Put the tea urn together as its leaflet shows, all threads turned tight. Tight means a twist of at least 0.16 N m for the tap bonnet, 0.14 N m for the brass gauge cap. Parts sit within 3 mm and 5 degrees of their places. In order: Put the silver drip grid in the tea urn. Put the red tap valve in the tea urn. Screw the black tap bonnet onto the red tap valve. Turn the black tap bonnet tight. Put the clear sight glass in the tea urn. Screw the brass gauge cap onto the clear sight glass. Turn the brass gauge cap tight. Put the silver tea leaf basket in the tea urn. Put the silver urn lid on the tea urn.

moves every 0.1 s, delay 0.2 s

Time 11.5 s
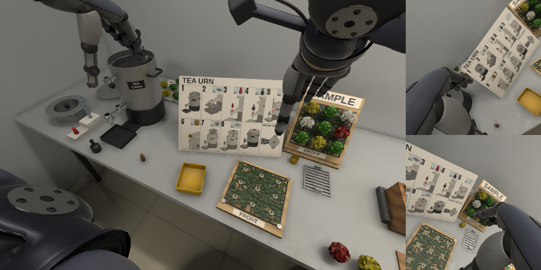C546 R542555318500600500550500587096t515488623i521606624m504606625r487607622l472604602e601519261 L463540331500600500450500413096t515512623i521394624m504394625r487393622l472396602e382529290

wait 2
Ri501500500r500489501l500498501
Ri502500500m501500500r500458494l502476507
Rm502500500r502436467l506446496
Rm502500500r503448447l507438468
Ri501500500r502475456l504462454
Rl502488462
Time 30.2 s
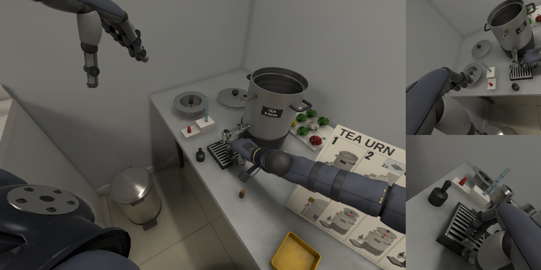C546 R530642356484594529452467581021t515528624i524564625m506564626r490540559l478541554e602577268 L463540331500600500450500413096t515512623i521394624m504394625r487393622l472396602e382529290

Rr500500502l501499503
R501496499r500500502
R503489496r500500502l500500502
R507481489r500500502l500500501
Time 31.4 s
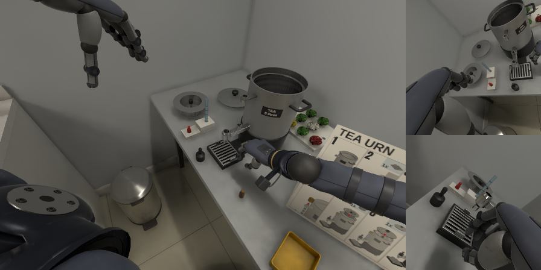C546 R538630344484594529452467581020t515529624i524564625m506565626r490540566l478539560e614570258 L463540331500600500450500413096t515512623i521394624m504394625r487393622l472396602e382529290

R500498500 L500498499
R500494500e500489502 L500494500e500494500
R500488500e500483502 L500488500e500488500
R500482500e500481500 L500482500e500482500
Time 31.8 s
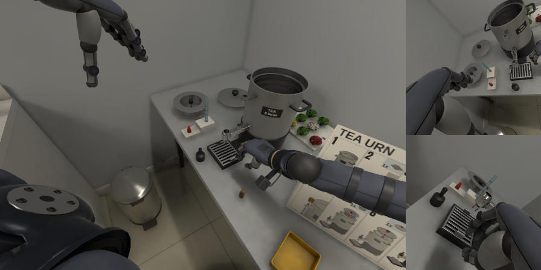C546 R538630344484594528452467581020t515529624i524564625m506565626r490540566l478539560e614570258 L463540331500600500450500413096t515512623i521394624m504394625r487393622l472396602e382529290

R500478499e500479500 L500477499e500477499
R500473500e501474500 L500473499e501474498
R500476500e500476500 L501476500e501477499
R500480500e500480500 L500480500e500480500
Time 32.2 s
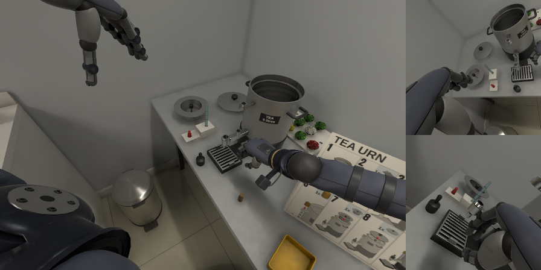C546 R538629344484594529452467581020t515529624i524564625m506565626r490540566l478539560e614570258 L463539331500600500450500413096t515512623i521394624m504394625r487393622l472396602e382530289

R500481500e500481500 L500481500e500481500
R500481500e500481500 L500482500e500482500
R500481499e500481500 L500481500e500481500
R500480500e500480500 L500479499e500480500
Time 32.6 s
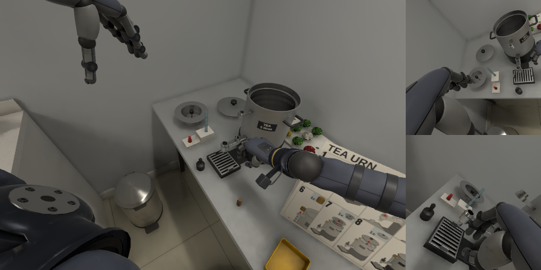C546 R538628344484595528452467581020t515529624i524564625m506565626r490540566l478539560e614569258 L463538331500600500450500413096t515512623i521394624m504394625r487393622l472396602e382529289

R500480500e500480500 L500480499e500480500
R500481500e500481500 L500481500e500481501
R500481500e500481500 L500480500e500480501
R500480500e500480500 L500480500e500479500
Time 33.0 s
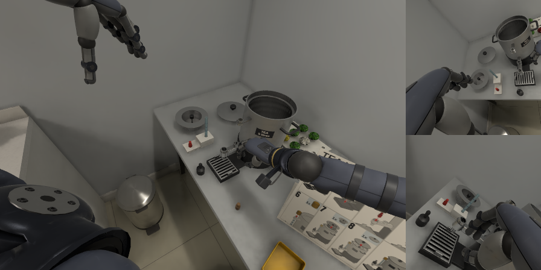C546 R537628344484594528452467581020t515529624i524564625m506565626r490540566l478539560e614569259 L463538331500600500450500413096t515512623i521394624m504394625r487393622l472396602e382529289

R500478500e500478500 L501479500e500478500
R500480499e500480500 L501480500e500480501
R500485499e500484500 L500484500e499485503
R500491500e499490500 L500491500e499492503
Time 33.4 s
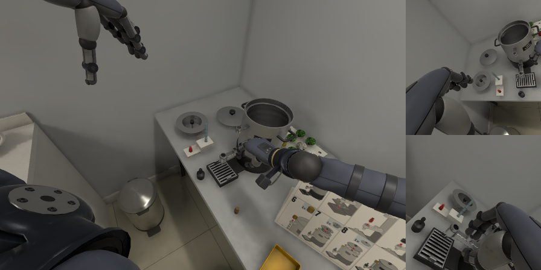C546 R538629344484594529452467581020t515529624i524564625m506565626r490540566l478539560e614569259 L463539331500600500450500413096t515512623i521394624m504394625r487393622l472396602e382529289

Re500495500 L500497500
hold
hold
hold
